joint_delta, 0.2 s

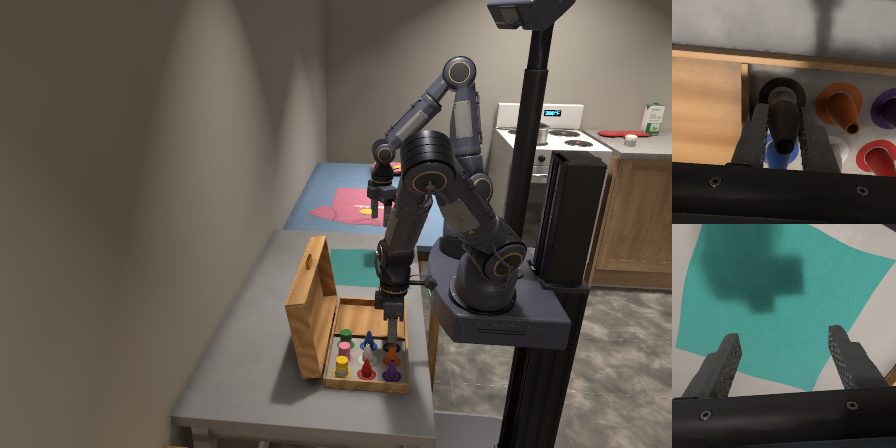R joints -32 10 -39 129 -21 43 -22, 321 -259 181, 0 0 -100, -50 87 0, 70. L joints 24 34 23 141 -81 34 75, 277 204 60, -1 0 -100, 0 100 0, 23. Torso joints 578. Base. Camera 311 1249 783, 9 -92 -38, -99 -10 0

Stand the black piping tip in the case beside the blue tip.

R500499500501499500500500 L497501499501496500506495 B500500500
